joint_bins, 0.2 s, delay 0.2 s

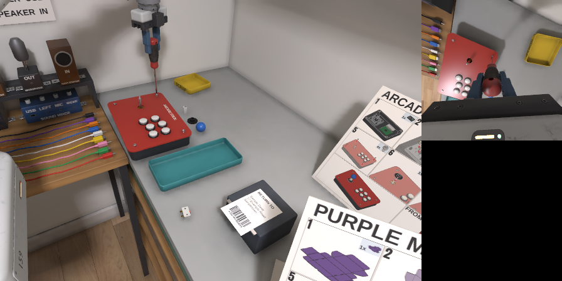R joints -44 56 53 0 71 105, 578 496 229, 0 1 -100, 88 47 1, 31. Torso joints 570. Base. Camera 316 -346 554, 40 66 -63, 88 -48 6

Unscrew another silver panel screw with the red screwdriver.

128 128 128 128 127 45 50 128 128 128 128
